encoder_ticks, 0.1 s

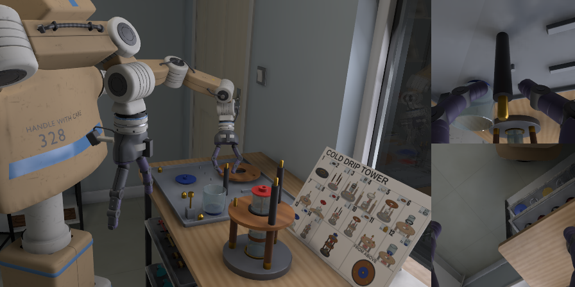R joints 125 22 -102 104 -84 31 80, 366 -183 320, 0 0 -100, 0 100 0, 126, tips 0 -74 146, 0 74 147. L joints 92 68 -117 57 -61 38 -71, 379 540 108, 16 -39 -90, 92 40 -1, 32, tips 0 25 146, 0 -24 146. Torso joints 572. Base. Camera 694 -810 687, -25 91 -33, 96 27 5
3472,2304,884,3231,1094,2403,2955,126,0,-74,146,0,74,147,3092,2820,718,2695,1360,2485,1236,32,0,25,146,0,-24,146,572,0,0,2048

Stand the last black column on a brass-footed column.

3472,2304,884,3231,1094,2403,2955,126,0,-74,146,0,74,147,3068,2822,725,2697,1384,2481,1244,22,0,20,146,0,-19,146,572,0,0,2048
